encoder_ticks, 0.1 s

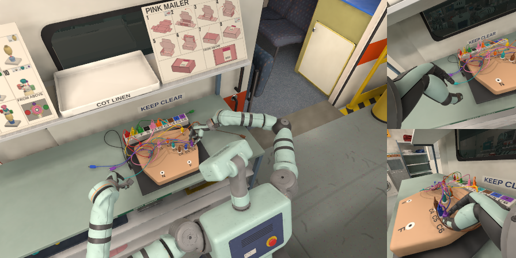R joints 102 65 -64 102 135 -46 41, 568 -3 76, -43 65 -63, 81 58 4, 1, tips 15 30 103, 14 48 105, 5 38 53. L joints 150 130 -81 123 142 -100 81, 428 364 200, 9 -42 -91, -98 -20 0, 16, tips 13 -19 104, 13 -59 105, 5 -36 62. Torso joints 58. Base. Camera -134 322 1096, 58 -28 -76, -44 -90 -2
3206,2785,1325,3205,3580,1529,2515,1,15,30,103,14,48,105,5,38,53,3749,3533,1130,3452,3666,905,2973,16,13,-19,104,13,-59,105,5,-36,62,58,0,0,2048

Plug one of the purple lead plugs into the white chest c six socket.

3205,2785,1323,3207,3577,1531,2516,0,18,65,82,22,12,80,5,38,53,3750,3532,1131,3451,3667,904,2973,16,13,-19,104,12,-59,105,5,-37,62,58,0,0,2048
